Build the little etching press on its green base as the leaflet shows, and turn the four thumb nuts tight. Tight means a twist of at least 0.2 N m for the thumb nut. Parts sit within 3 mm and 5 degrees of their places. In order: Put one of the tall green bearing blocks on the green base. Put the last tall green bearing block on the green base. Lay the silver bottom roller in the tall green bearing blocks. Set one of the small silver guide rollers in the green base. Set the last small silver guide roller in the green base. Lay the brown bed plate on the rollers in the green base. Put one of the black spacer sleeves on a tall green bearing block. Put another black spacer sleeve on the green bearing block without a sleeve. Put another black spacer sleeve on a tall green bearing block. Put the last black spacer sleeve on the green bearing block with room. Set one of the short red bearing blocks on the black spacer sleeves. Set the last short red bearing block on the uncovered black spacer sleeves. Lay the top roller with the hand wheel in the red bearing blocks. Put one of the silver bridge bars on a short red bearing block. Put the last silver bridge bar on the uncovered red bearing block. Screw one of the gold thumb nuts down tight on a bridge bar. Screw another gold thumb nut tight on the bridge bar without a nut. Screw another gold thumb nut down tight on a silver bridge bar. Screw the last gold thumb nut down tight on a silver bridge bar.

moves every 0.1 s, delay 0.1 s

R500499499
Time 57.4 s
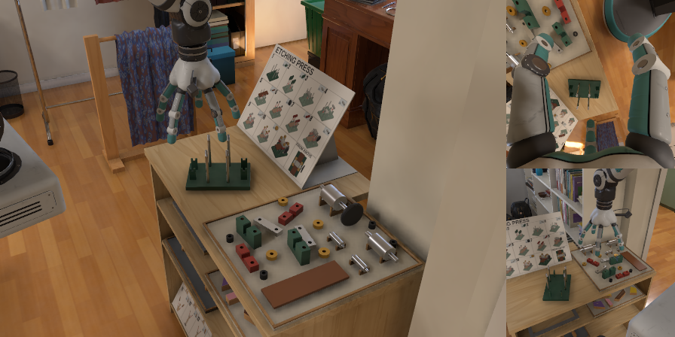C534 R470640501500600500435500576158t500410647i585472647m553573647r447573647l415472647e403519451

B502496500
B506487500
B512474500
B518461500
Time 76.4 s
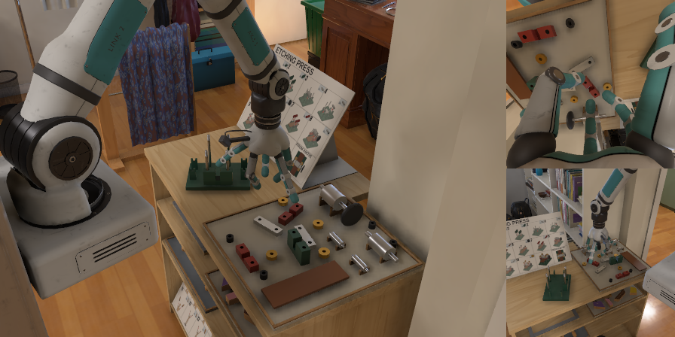C534 R509680500497600500565502576041t500471647i613464629m517523647r483523647l390464632e467537455

R530506450499525499500
R531508451499524499500
R528512455500520499500
R523517463500513499500
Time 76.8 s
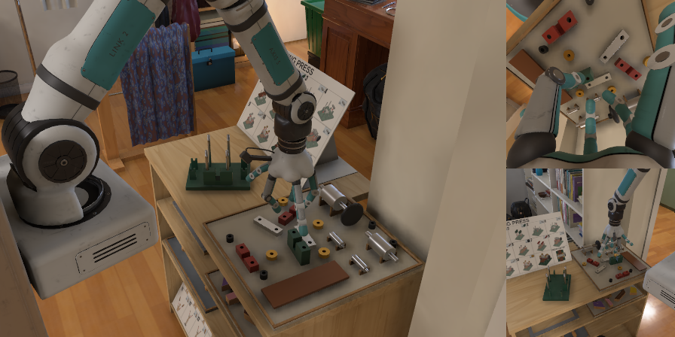C534 R524684477499600500590501544041t500471647i613464629m517523647r483523647l390464632e477537444

R515520476499507499500
R506522489
R501517497
R499508499500500499500
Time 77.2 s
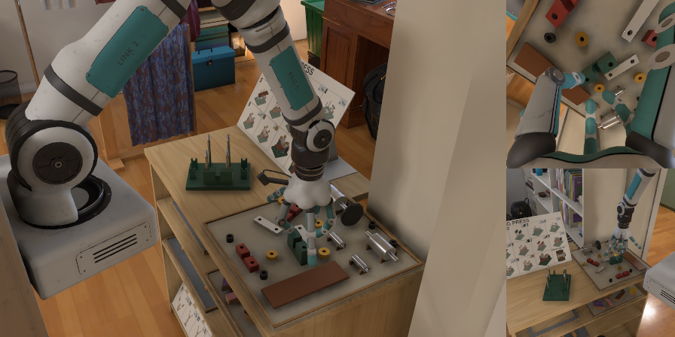C534 R529693468499600500593501535041t500471647i613464629m517523647r483523647l390464632e484543444

hold
hold
hold
hold
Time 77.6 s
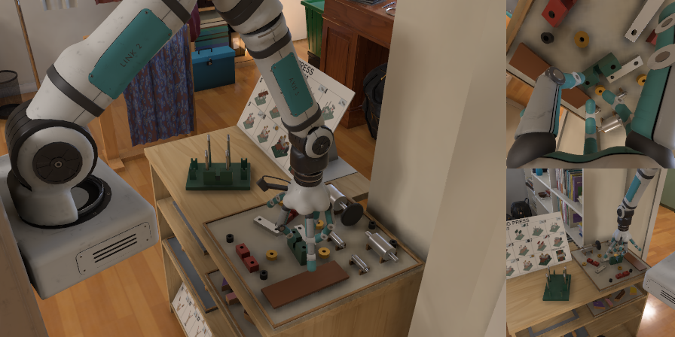C534 R529694468500600500594500535041t500471647i613464629m517523647r483523647l390464632e484543444

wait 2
R500504499
R500509500
R499515500
R499519500
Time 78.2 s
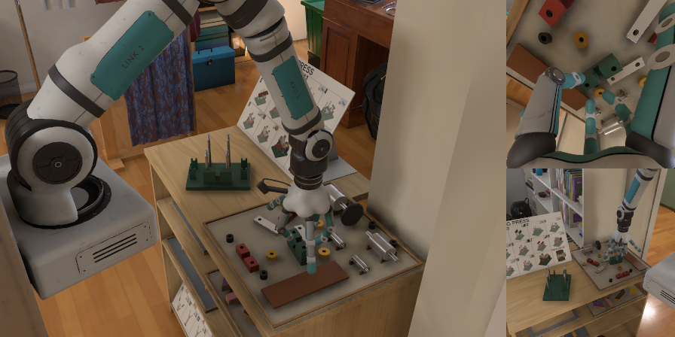C534 R529698468500600500594500535041t500471647i613464629m517523647r483523647l390464632e486546445

R500518499
R500514499
R499508499
R499502499
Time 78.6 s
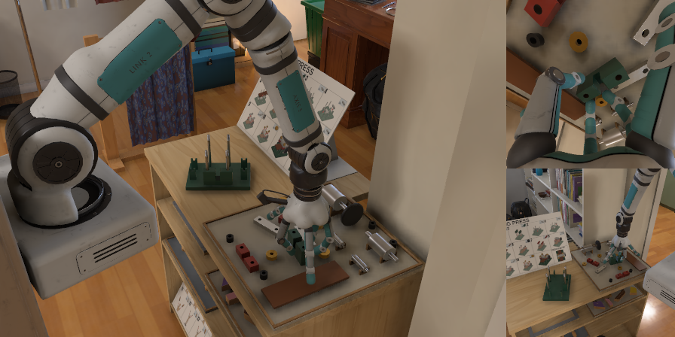C534 R529704468500600500594500535041t500471647i613464629m517523647r483523647l390464632e489550447

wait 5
Rt500503500m498497500r502497500l498499498
Rt500505500m497496500r503496500
Rt500505500m497496500r503496500
Rt500505500m497496500r503496500l497499497
